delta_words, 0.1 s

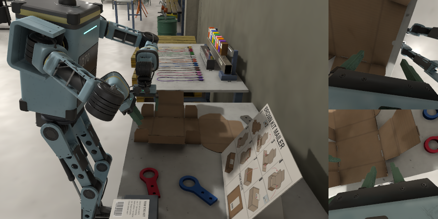R -107 602 1041, 53 85 -4, -6 0 -100, 40. L -92 621 1192, 0 100 0, -100 0 3, 104. Base. Camera 725, 0 47 88, 100 -1 0

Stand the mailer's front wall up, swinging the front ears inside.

R left 2 down 24 tipaway 0 L left 3 down 42 near 3 cw 2 B500500500
